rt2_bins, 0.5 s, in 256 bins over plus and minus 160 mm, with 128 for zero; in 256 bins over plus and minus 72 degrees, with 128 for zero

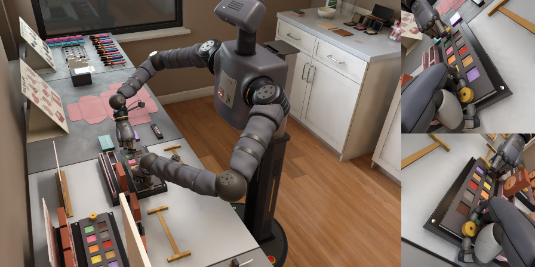R 472 -209 40, 0 1 -100, 1 100 1, 19, tips 15 23 106, 17 70 107, 7 44 67, -10 41 59, -22 40 54. L 472 47 40, 1 0 -100, -3 100 0, 19, tips 17 -23 107, 17 -70 107, 7 -44 73, -10 -40 64, -21 -39 59. Base. Camera 726 1104 1019, -34 -75 -56, -91 41 1

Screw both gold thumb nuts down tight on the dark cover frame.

0 128 128 128 128 128 127 231 131 135 129 129 123 129 128 128 132 128 128 132 129 127 133 128 128 128 128 129 128 232 128 121 128 128 135 129 128 128 128 128 128 129 128 128 128 128 128 128
